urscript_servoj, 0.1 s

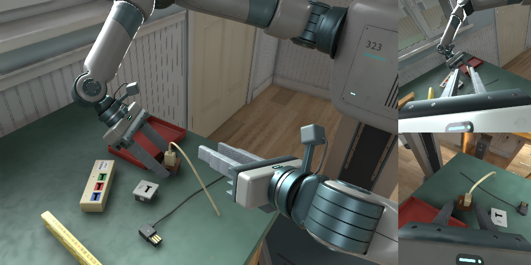R joints -65 130 31 84 161 -73 57, 537 -345 22, -33 62 -71, 88 48 0, 62. L joints 76 21 -73 89 -48 47 -70, 584 -168 188, -23 -93 -28, -93 30 -21, 33. Torso joints 579. Camera 950 102 560, -62 -52 -59, -66 75 3
servoj([-1.1263, 2.2614, 0.5327, 1.4643, 2.8071, -1.2660, 0.9871]) # right
rq_move(131) # right
servoj([1.3326, 0.3621, -1.2823, 1.5563, -0.8367, 0.8220, -1.2247]) # left
rq_move(190) # left
set_torso([0.579])

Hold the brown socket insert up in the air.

servoj([-1.1286, 2.2631, 0.5340, 1.4634, 2.8089, -1.2658, 0.9871]) # right
rq_move(211) # right
